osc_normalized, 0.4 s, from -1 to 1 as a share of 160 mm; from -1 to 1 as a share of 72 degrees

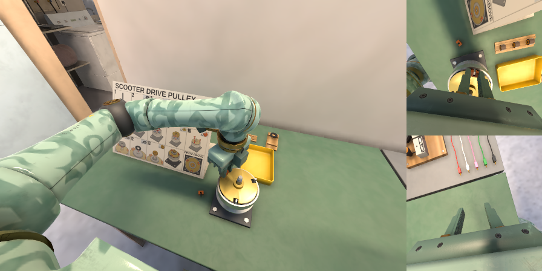R 367 -458 183, 1 -42 -91, -100 2 -2, 46. L 405 52 135, 1 0 -100, 89 -45 1, 17. Base. Camera 149 29 522, 67 25 -70, 35 -94 0

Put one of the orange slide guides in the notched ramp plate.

[0.000, 0.000, 0.000, 0.000, 0.000, 0.000, 0.16, 0.004, -0.001, 0.004, 0.002, 0.001, -0.006, 0.42, 0.000, 0.000, 0.000]
